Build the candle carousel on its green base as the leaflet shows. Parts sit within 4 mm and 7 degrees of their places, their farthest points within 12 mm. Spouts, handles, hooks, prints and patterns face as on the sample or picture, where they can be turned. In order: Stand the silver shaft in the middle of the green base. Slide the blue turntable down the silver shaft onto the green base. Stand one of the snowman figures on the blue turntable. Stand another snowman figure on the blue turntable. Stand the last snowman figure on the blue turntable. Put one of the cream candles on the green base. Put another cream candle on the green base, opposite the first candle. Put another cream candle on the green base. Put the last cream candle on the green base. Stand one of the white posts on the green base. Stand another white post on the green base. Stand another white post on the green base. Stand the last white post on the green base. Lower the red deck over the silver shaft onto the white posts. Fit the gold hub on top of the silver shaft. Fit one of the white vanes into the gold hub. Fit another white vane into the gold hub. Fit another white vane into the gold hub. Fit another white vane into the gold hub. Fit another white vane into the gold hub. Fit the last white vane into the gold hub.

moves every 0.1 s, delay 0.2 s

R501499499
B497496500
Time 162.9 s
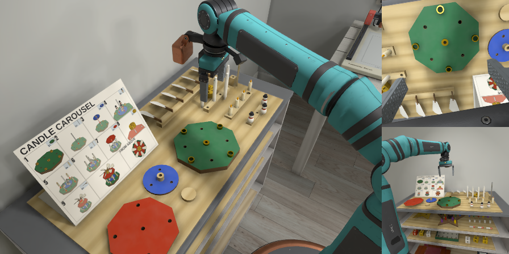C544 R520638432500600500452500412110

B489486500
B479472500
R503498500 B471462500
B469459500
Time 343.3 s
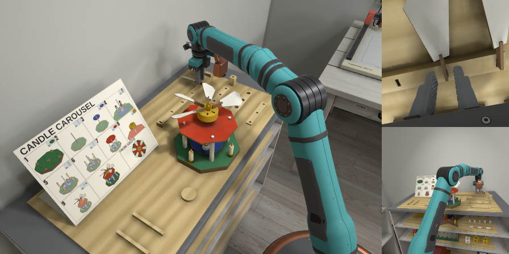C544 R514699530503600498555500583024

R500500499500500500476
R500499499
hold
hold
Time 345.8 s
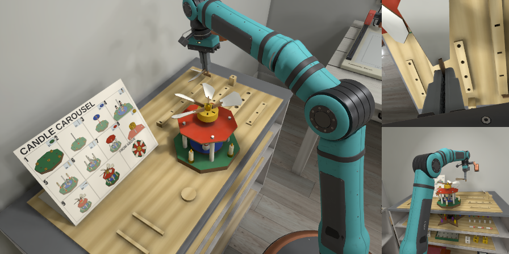C544 R519652482516598491417519553003

R506482439498454494500
R506484440499454494500
R506488441500453494500
R506492442500453494500
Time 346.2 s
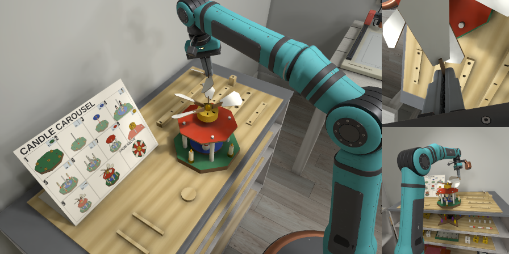C544 R520645463526597498403526505003

R506498444501453495500
R505504447501454495500
R505513453502457496500
R504521461502463496500
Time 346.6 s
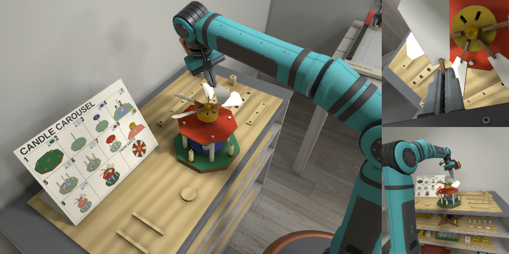C544 R522643445529595513415532457003

R503526473502474498500
R502526484501484499500
R501519493
R501510497
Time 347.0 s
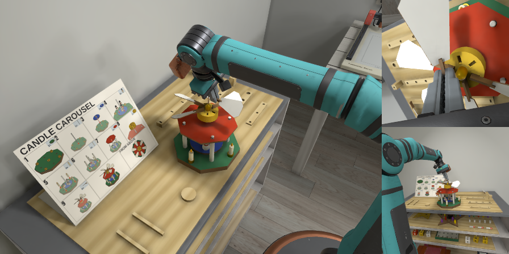C544 R523648432525593527442537427003

hold
hold
hold
hold
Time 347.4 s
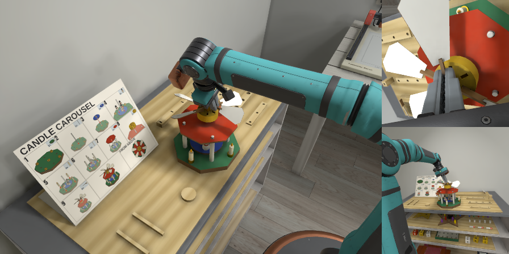C544 R523653430524593529447537424003

R500499499
R500499498499499501500
R500500497
R499501496
R499502496
R499503497
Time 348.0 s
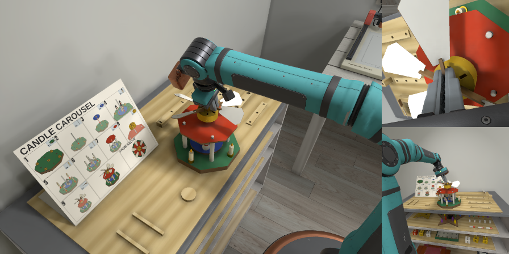C544 R523653430523593528447536423003

R499502497
R499501497
R499500497499500501500
R499500497497501501500
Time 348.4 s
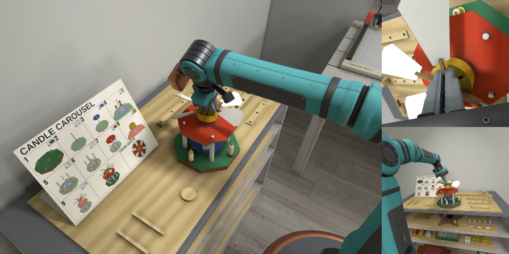C544 R522654429523593528448536423003

R500499498492501503500
R501499500487502504500
R502499501483503506500
R502499502482503506500
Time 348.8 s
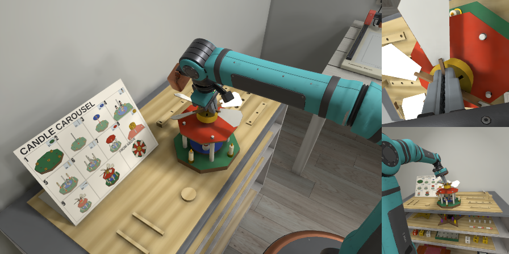C544 R522655428521595524446532422003

R502499502482504506500
R502499502483504507500
R502500502486504508500
R501501503491503510500
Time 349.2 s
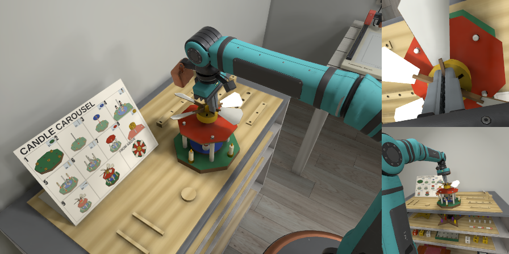C544 R522654429516599505442513419003

R501501502498502512500
R501502501504501512500
R502503500506499510500
R503505499505496506500
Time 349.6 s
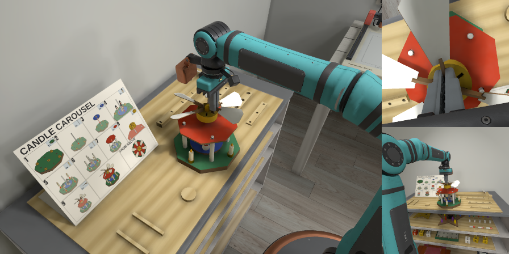C544 R522655430505600495439499421003

R504506500504495503500
R503507500503495502500
R503508500502496501500
R502508500502497502500
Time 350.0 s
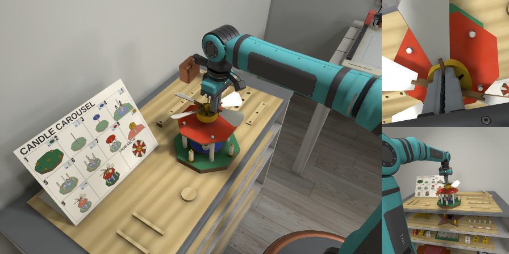C544 R523656430498600500442499419003

R502508499502497501500
R502507499
hold
hold
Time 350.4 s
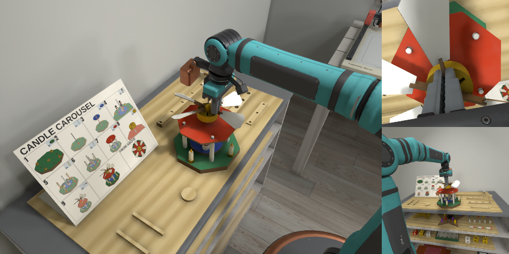C544 R524659430496600502445500417003

R501503500500500500500
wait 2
R500500499499500499500
R500499499499500498511
R500498499
R501498499499500499500
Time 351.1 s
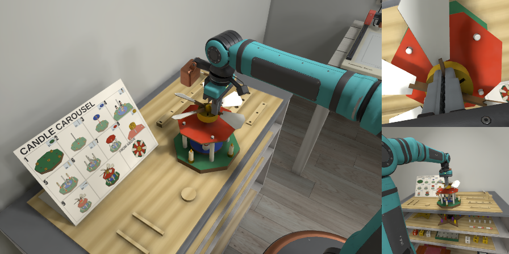C544 R524659430496600503445500416003

R501497499
R501497499
R501490500
R501481502
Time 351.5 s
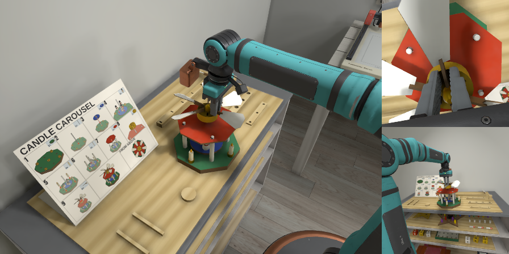C544 R524659430497600502446500416014

R504473515
R506471531500500499500
R508479554
R509489572499500498500
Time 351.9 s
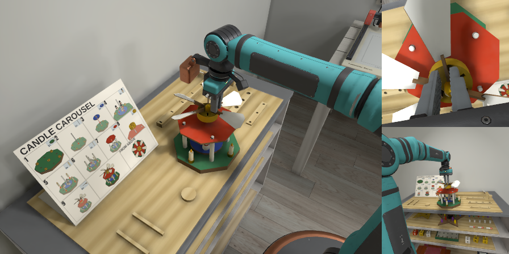C544 R524654431497600502446500416014

R509501584
R509511588
R507519588500500499500
R505524587500500498510
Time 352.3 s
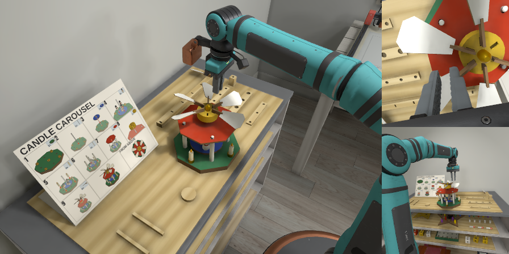C544 R526650451499600501445500416014

R503529587
R501533586500501498500
R500536584
R498538582499501499500
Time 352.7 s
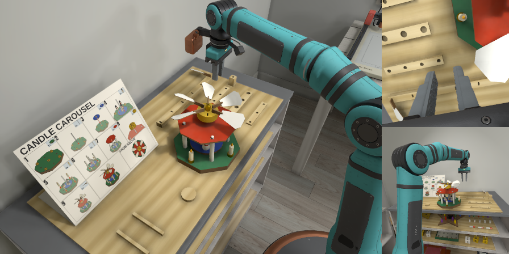C544 R528656479500600500445500416024

R498540581499500499500
R497542580
R496543579500500498500
R495544578
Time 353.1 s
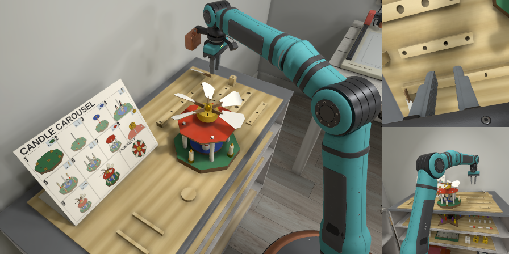C544 R528668505501600498445499417024

R495545575
R496544569
R497538553
R499529535
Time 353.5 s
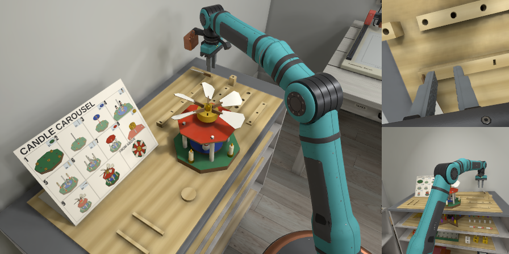C544 R526682531503600498445500417024

R499518517
hold
R500502501500500500500
hold
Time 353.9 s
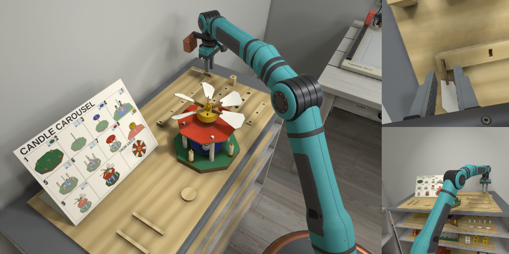C544 R525694545503600498445500417024

hold
hold
R500503499
R500509499
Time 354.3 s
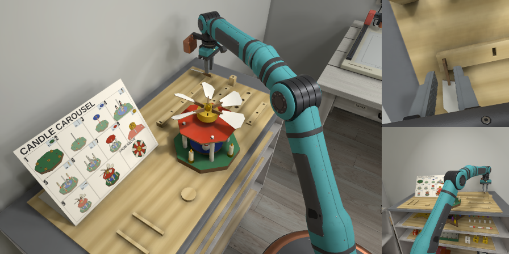C544 R525695545503600498445500417024

R500516499501500500500
R500519499
R501514498
R501508498
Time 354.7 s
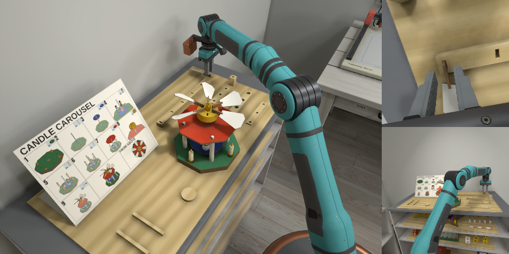C544 R525698546503600498445500417024

hold
R500500499500500500476
R500499499
hold
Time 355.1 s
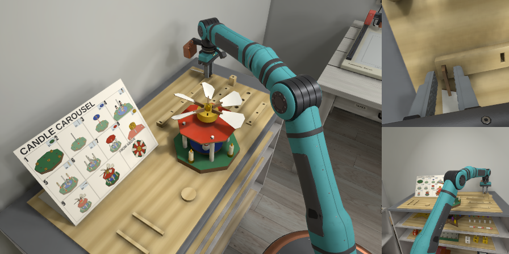C544 R525701545503600498445500417024

hold
R500497499
R500490499
R500480498
R500462495500498501500
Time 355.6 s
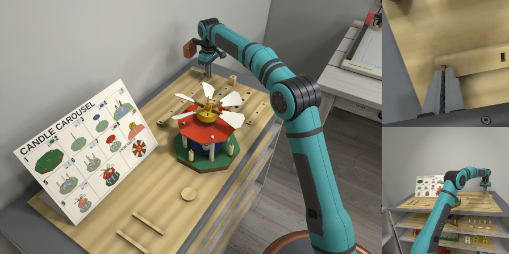C544 R525701545503600498445500417003

R500446489500496501500
R500436474499490501500
R499433458498484502500
R498438442496478502500
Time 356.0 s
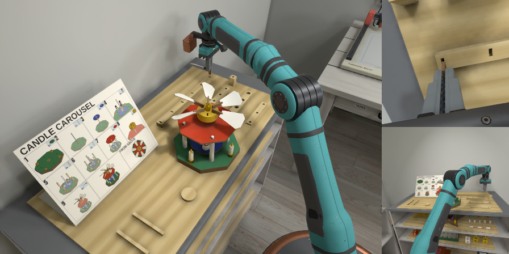C544 R525690544503600498447500415003

R499444431495474503500
R499452424495471502500
R500458421494469502500
R499463419494468502500
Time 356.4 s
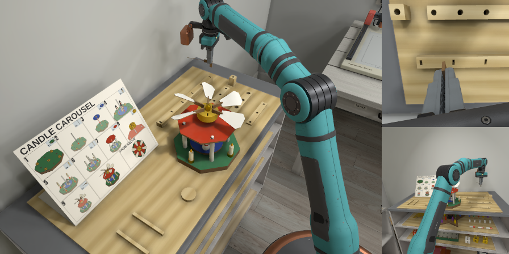C544 R524671527501600495468496405003

R500466418493467501500
R500469418493466501500
R499470417493466500500
R499472418493465500500
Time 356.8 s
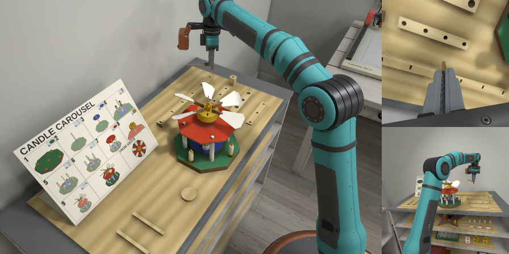C544 R524660502502599490503490401003

R498474418493464499500
R498475420493463498500
R498476421492462497500
R497478423493460496500
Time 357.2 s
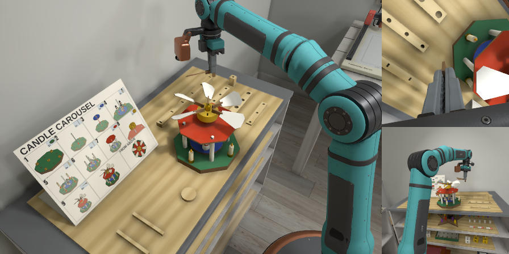C544 R523651476508599485540483410003

R495480424493459496500
R494482427493458495500
R492485430494458494500
R491492438494458493500
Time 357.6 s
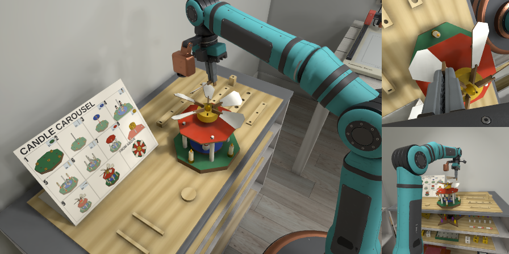C544 R522645453519597484573475436003

R489499446495460493500
R489512458496465494500
R490522470498472495500
R493529482499481497500
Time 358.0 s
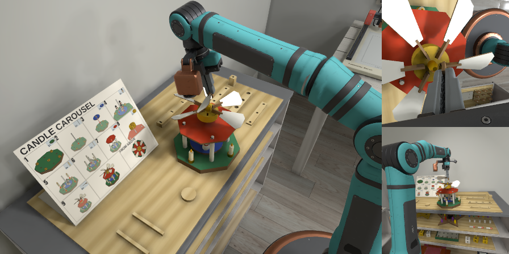C544 R519643434532594490591467476003

R496529491
R499521496
hold
hold
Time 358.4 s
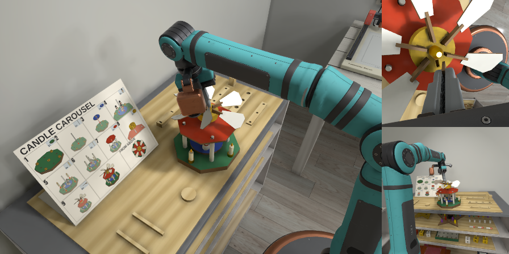C544 R517651428537593496593463496003

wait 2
R499499499
R498501498502502500500
R497502497503503500500
R497503498503503500500
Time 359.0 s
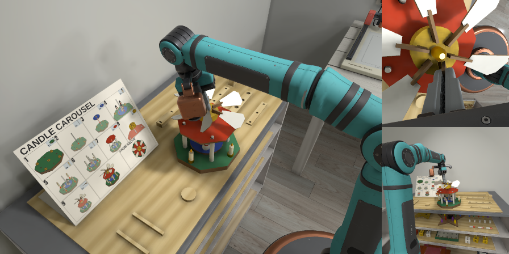C544 R517653427536593496593463496003

R498503499
R498502500
R498501500
R497500499500500502500
